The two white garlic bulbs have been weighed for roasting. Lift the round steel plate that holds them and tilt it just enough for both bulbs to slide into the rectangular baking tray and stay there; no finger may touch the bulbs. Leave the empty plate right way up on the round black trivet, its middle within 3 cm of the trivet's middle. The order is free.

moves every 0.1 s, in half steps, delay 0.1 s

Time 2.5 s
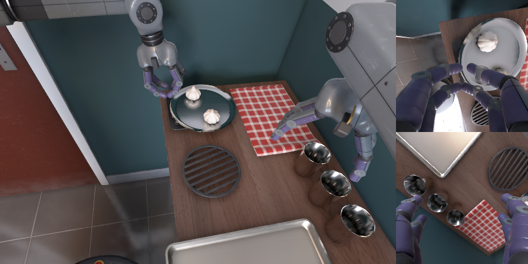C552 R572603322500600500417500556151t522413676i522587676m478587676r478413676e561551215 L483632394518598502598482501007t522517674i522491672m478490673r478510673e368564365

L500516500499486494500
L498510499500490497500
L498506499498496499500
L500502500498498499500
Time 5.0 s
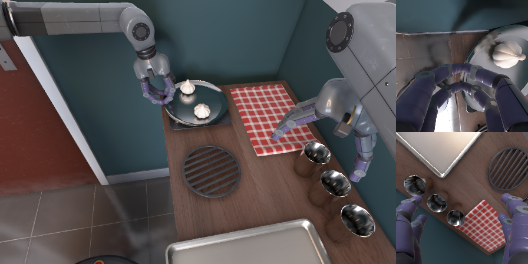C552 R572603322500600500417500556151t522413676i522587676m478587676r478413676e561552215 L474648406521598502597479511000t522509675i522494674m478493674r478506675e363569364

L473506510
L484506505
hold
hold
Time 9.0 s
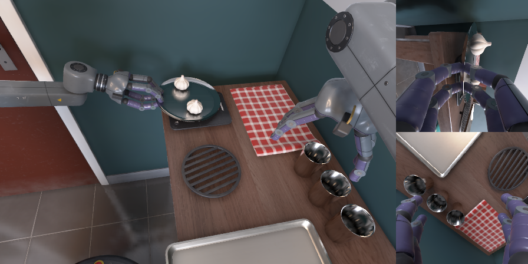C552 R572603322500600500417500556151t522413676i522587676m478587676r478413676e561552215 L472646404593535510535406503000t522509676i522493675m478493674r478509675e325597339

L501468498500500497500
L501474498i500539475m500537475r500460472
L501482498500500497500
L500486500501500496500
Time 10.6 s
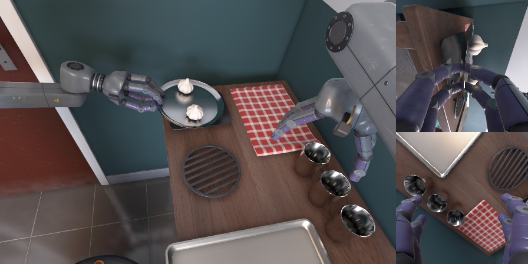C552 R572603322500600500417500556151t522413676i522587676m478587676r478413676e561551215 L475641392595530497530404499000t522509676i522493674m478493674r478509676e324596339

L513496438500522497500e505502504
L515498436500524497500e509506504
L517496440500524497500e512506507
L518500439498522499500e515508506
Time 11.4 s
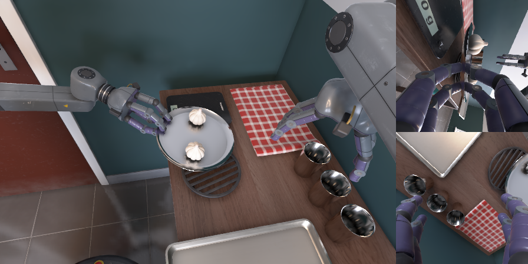C552 R572603322500600500417500556151t522413676i522587676m478587676r478413676e561551215 L482640363589529465527404488000t522509676i522493674m478493674r478509676e329598342

L522498437498522499500
L523498435498522499500
L522498437500522500500
L525498436501524498500
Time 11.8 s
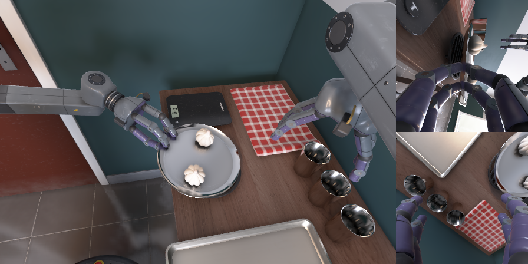C552 R572603322500600500417500556151t522413676i522587676m478587676r478413676e561551215 L487640348582530451526405484000t522509676i522493674m478493674r478509676e335601344

L526498435500524497500
L527498433498522499500
L527498433498522499500t500469480i500537478m500536478r500458470
L527498433500522500500
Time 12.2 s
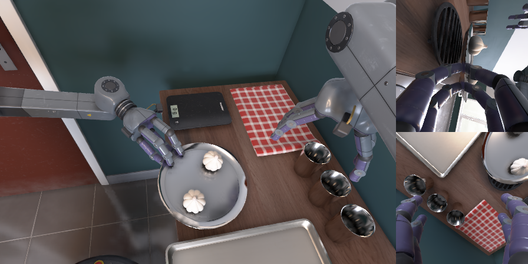C552 R572603322500600500417500556151t522413676i522587676m478587676r478413676e561551215 L493641333572530437522405480000t522509676i522493674m478493674r478509676e344605346

L529496434502522501500
L528494439503520502500
L524494443505518504500
L520494453506514505500
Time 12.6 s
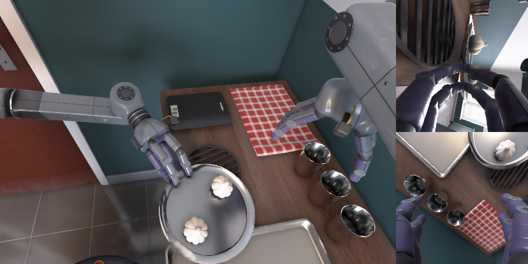C552 R572603322500600500417500556151t522413676i522587676m478587676r478413676e561551215 L498640318560534428521406474000t522509676i522493674m478493674r478509676e354607349

L515494463508510506500
L511492476506506505500
L508494486505504504500
L503496492503502502500i500536479
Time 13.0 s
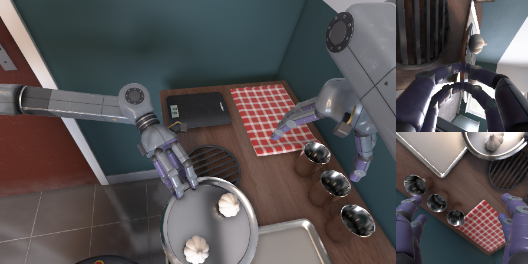C552 R572603322500600500417500556151t522413676i522587676m478587676r478413676e561551215 L501639312555541427524409467000t522509676i522493674m478493674r478509676e359605351

hold
hold
hold
L500496500497500500500
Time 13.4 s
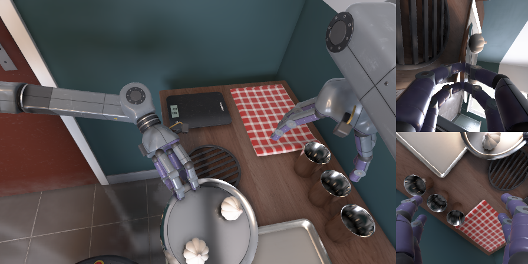C552 R572603322500600500417500556151t522413676i522587676m478587676r478413676e561551215 L501639312554542427524409466000t522509676i522493675m478493674r478509676e359605352

L500494500499500502500
L502490497503500502500e506482512
L502486494508500506500e508474516
L502480494510500507500m500535479r500457469e511476516
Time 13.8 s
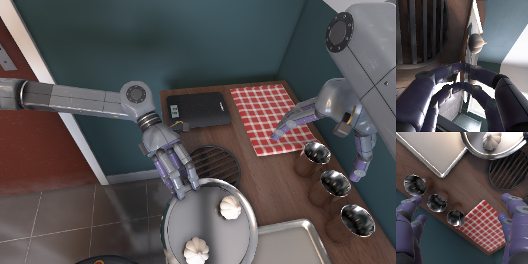C552 R572603322500600500417500556151t522413676i522587676m478587676r478413676e561551215 L501638312553546429527411463000t522509676i522493675m478493674r478509676e361601354

L503480492511500508500e514478515
L506482492511500508500
L506480492511502508500
L507478490511502508500
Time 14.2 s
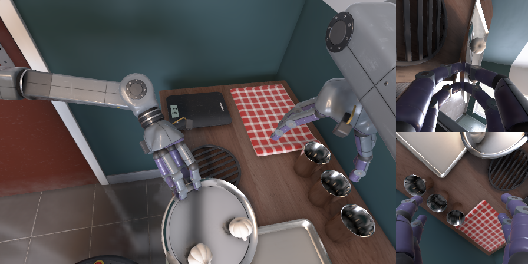C552 R572603322500600500417500556151t522413676i522587676m478587676r478413676e561551215 L502634310549556433533417454000t522509676i522493675m478493674r478509676e364596357

L507476490511500508500t501468479i500535480
L507476490511500508500
L506474489511500508500
L507472488513500509500
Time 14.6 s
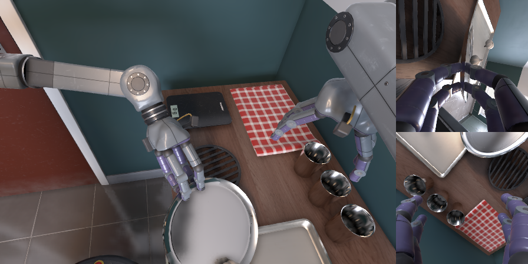C552 R572603322500600500417500556151t522413676i522587676m478587676r478413676e561551215 L504629308544566439539425447000t522509676i522493675m478493674r478509676e369589360

L509470487513500509500
L511470486511500508500
L511472486511500508500
L511472486513500509500
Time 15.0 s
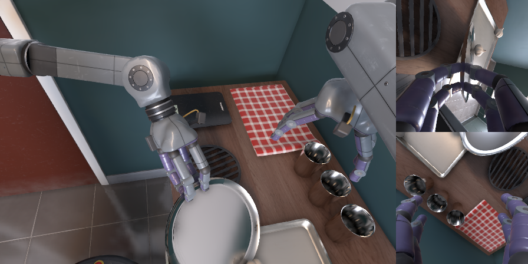C552 R572603322500600500417500556151t522413676i522587676m478587676r478413676e561551215 L506624305539575447544434440000t522509675i522493675m478493674r478509675e377582363

L511472486513500509500
L512472484513500509500
L512474484513500509500
L511474481513500509500t500468479r500457468
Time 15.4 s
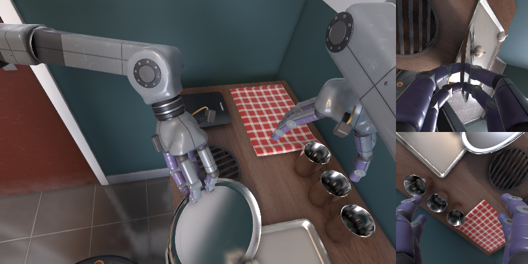C552 R572603322500600500417500556151t522413676i522587676m478587676r478413676e561551215 L508618302533583455549444433000t522509675i522493675m478493674r478509675e386574364

L511474481513500509500
L513476482513500509500
L514476481513500509500
L515476479513500509500
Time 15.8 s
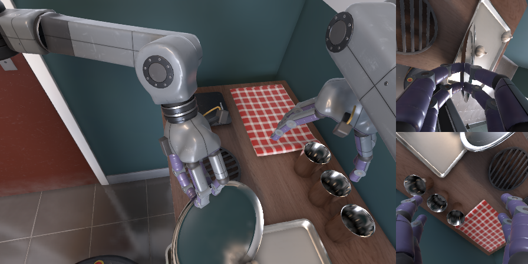C552 R572603322500600500417500556151t522413676i522587676m478587676r478413676e561551215 L511613298526589464553455428000t522508675i522493675m478493674r478508675e397567363

L514478481513500509500
L513478479513500509500
L513480479512500507500
L509482487511500506500
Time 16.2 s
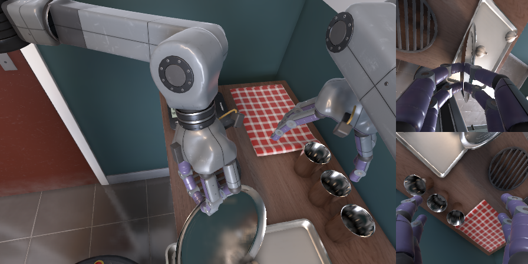C552 R572603322500600500417500556151t522413676i522587676m478587676r478413676e561551215 L514609294520594473556467424000t522508675i522493675m478493675r478508675e407559360

L501484498508500506500i500535481m500534480r500457467
L489486514
L482488524
L477490528500500500500
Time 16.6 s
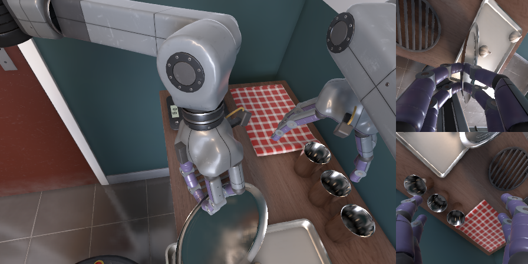C552 R572603322500600500417500556151t522413676i522587676m478587676r478413676e561552215 L513606296517596477557472423000t522508675i522492675m478493675r478508675e408556360

L479492525
L489496514
L495498506
hold
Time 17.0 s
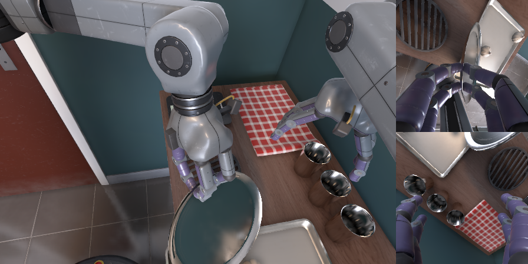C552 R572603322500600500417500556151t522413676i522587676m478587676r478413676e561551215 L510606300517596478557472423000t522508675i522492675m478492675r478508675e404556361

hold
hold
hold
hold
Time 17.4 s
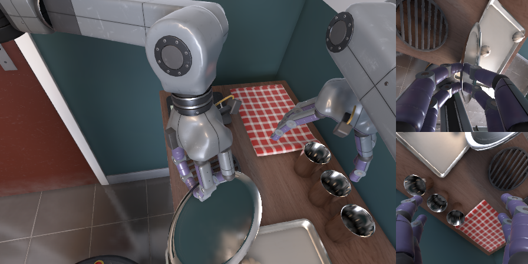C552 R572603322500600500417500556151t522413676i522587676m478587676r478413676e561551215 L510606300517596478557472423000t522508675i522492675m478492675r478508675e404556361

L498498503498500499500
L494500508495500496500
L485502517489500492500e458518514
L479504529482500487500e437530518
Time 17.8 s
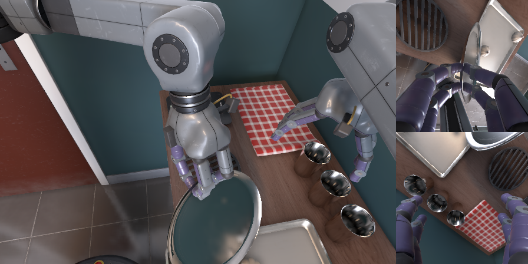C552 R572603322500600500417500556151t522413676i522587676m478587676r478413676e561551215 L508606302519595474556468424000t522508675i522492675m478492675r478508675e400558362

L474508538476500482500e421546516
L472514544473498480500
L474524553473496480500
L474536558473492480500
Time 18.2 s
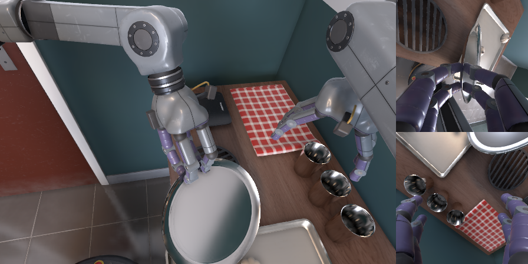C552 R572603322500600500417500556151t522413676i522587676m478587676r478413676e561551215 L503609311532585458551447433000t522508675i522492675m478492675r478508675e381569365

L477544568474488478500
L479550576475486479500
L479554579475484479500
L480554577477482478500
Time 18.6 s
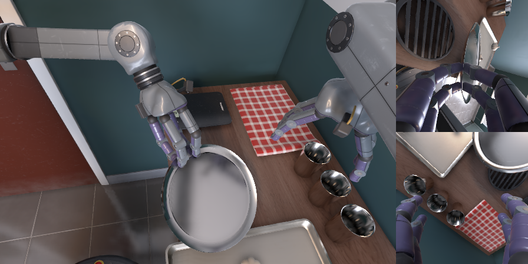C552 R572603322500600500417500556151t522413676i522587676m478587676r478413676e561551215 L499619327549569447548428450000t522508675i522492675m478492675r478508675e361582362

L481556576478480476500
L485558571479480475500
L490560564481482476500
L491558556483484480500
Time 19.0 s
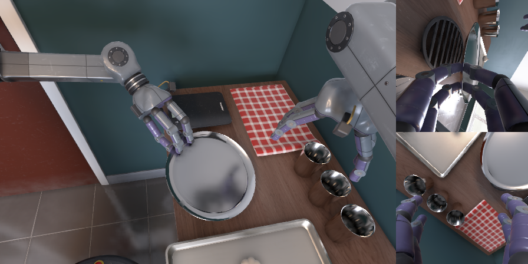C552 R572603322500600500417500556151t522413676i522587676m478587676r478413676e561551215 L497632343567551446540414468000t522508675i522492675m478492675r478508675e349593355

L495552544488486486500
L497544530493490490500
L500536517498494493500
L500532507500496497500e501508496
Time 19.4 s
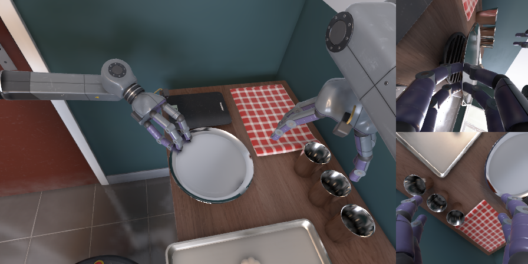C552 R572603322500600500417500556151t522413676i522587676m478587676r478413676e561551215 L496642351575542449535409476000t522508675i522492675m478492675r478508675e347600351

L499526502
L499522502
L500518500502500501500
L501510498502500504500
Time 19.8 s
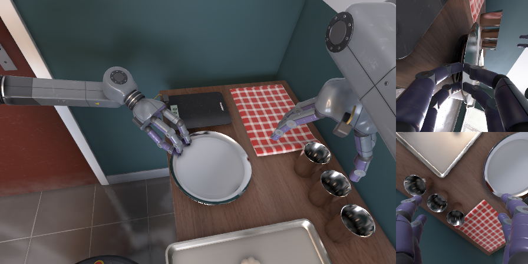C552 R572603322500600500417500556151t522413676i522587676m478587676r478413676e561551215 L496647351575543450536410476000t522508675i522492675m478492675r478508675e347601350

L501504498506498509500
L501504498509500514500
L500504500513500517500
L501508498511500518500
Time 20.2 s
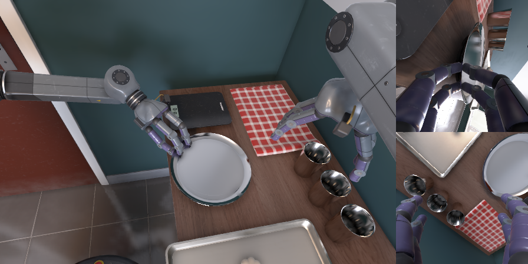C552 R572603322500600500417500556151t522413676i522587676m478587676r478413676e561551215 L496649351571553453544415470000t522507675i522492676m478492675r478507674e349597353

L500510500510500517500
L500510500509500514500t500469479i500537479m500536478r500459469
L501506498509500512500
L501502498506500509500m500538477
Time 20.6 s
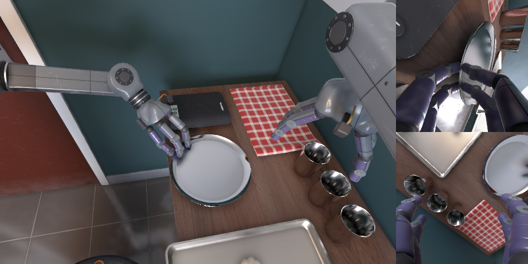C552 R572603322500600500417500556151t522413676i522587676m478587676r478413676e561551215 L496651351564564458553423465000t522506674i522491676m478491676r478506674e352593356

hold
Lt500471481i500539477m500540476r500460471
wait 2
Lt500485492i500521491m500522490r500478488
L500498500t501500500i500501500m500501500r500499500
Lt500501500i500499500m500499500r500501500
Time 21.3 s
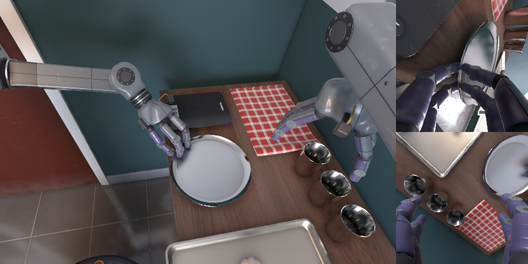C552 R572603322500600500417500556151t522413676i522587676m478587676r478413676e561551215 L496651351563565458555424464000t522507674i522490677m478490677r478506674e352592356

L499496502t500502500i500498500m500498500r500502500
L492492504t500503499i500497499m500497499r500503499
L486486509t500509500i500491499m500491499r500509500
L477478515t500509501i500490498m500491498r500510501
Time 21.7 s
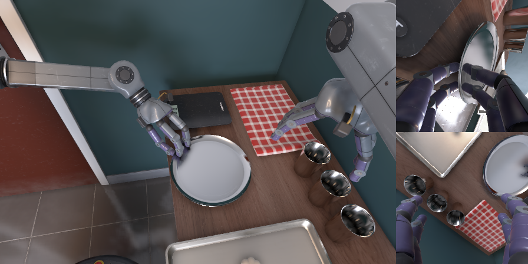C552 R572603322500600500417500556151t522413676i522587676m478587676r478413676e561551215 L495650352563566458555424464007t522512674i522486677m478485676r478511674e351591356

L469472519i500494500m500494500r500508502
L467468521t500503501i500498500m500499500
L471462519i500501500r500502501
L483458513500502500500
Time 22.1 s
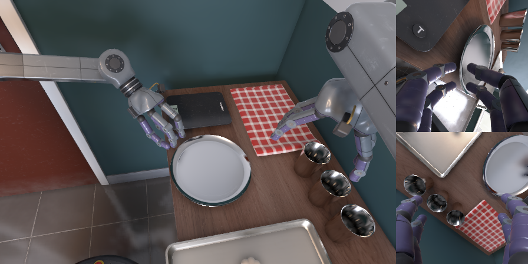C552 R572603322500600500417500556151t522413676i522587676m478587676r478413676e561551215 L488643356563566458555424464020t522519675i522479676m478480676r478518675e345587355

L494458505
L497470500
L499482502
hold
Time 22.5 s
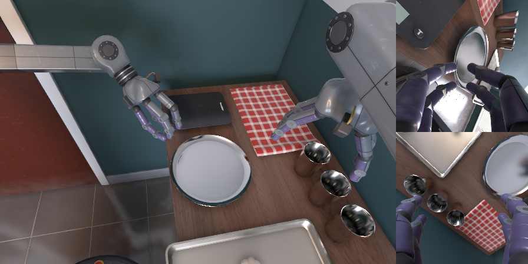C552 R572603322500600500417500556151t522413676i522587676m478587676r478413676e561551215 L487636357563566458554425463019t522519675i522480676m478480676r478519676e344585356

L500496500
hold
hold
L499492502t500505500i500496500m500496500r500505500
L496482502t500514500i500487500m500487500r500514500
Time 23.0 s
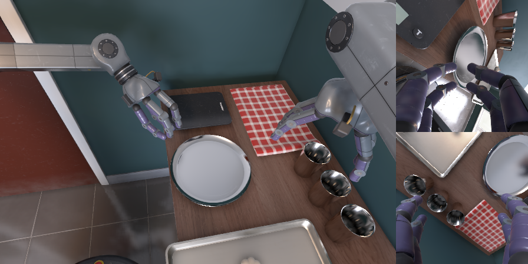C552 R572603322500600500417500556151t522413676i522587676m478587676r478413676e561551215 L487635357563566458554425463020t522519675i522480676m478480676r478519676e344585356

L492464504t500521500i500479500m500479500r500521500
L491448506t500525500i500475500m500475500r500526500
L490440507t500522500i500477500m500477500r500524500
L491442506e492474504
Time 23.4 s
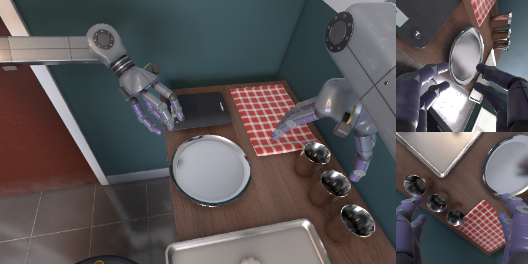C552 R572603322500600500417500556151t522413676i522587676m478587676r478413676e561551215 L485626358563566458554425463068t522545676i522457676m478457676r478543676e342581356

L492456504i500492500
L495474504
hold
L500496500m500499500
